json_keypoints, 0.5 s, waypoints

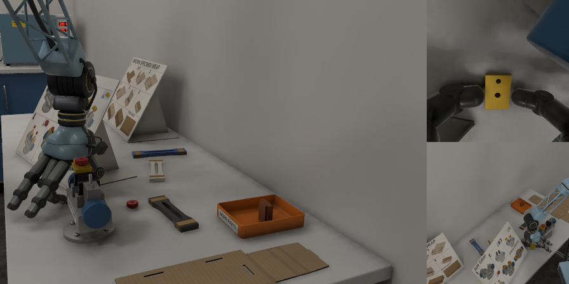R 469 307 7, -3 -7 -100, -39 -92 7, 32, tips 0 -29 158, 30 125 157, 0 27 160, -30 125 157. Base. Camera 955 -534 399, -18 95 -26, 98 19 2
{"arm": {"points": [473.2, 314.4, 126.9, 479.6, 330.4, 5.3, 459.4, 282.8, 9.0], "thumb": [0.0, -28.5, 157.9], "index": [30.3, 124.5, 157.2], "middle": [0.0, 26.6, 159.8], "ring": [-30.3, 124.6, 156.6]}, "base": [0.0, 0.0, 0.000]}

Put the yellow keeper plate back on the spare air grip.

{"arm": {"points": [473.2, 314.5, 126.9, 475.3, 320.3, 6.1, 463.7, 293.0, 8.2], "thumb": [0.0, -25.2, 156.5], "index": [30.3, 121.5, 159.2], "middle": [0.0, 17.3, 157.4], "ring": [-30.3, 120.6, 160.6]}, "base": [0.1, 0.0, 0.000]}
